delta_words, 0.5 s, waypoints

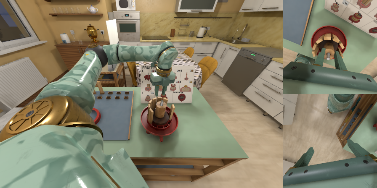R 413 185 -91, 0 100 0, -65 0 76, 110. L 102 330 401, 0 100 0, 97 0 22, 30. Base. Head 50 40. Camera 563, 0 64 77, 100 0 0

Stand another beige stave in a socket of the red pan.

R right 0 L left 170 down 26 away 84 ccw 32 B500500500
